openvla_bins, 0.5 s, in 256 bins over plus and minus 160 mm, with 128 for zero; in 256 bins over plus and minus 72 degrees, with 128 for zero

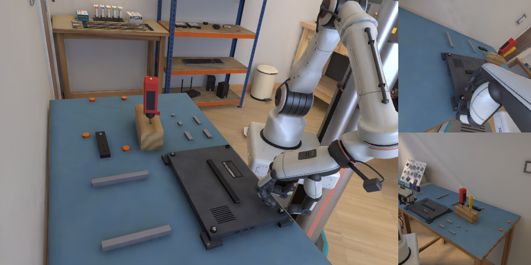R 207 194 715, -13 85 52, -94 -27 22, 13, tips 25 42 155, 25 92 156, 9 61 105, -14 57 93, -31 55 84. Base. Camera 1345, 13 -84 -52

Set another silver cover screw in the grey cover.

112 122 131 128 128 128 26 128 128 128 128 128 128 128 128 128 128 128 128 128 128 128 128 128 128
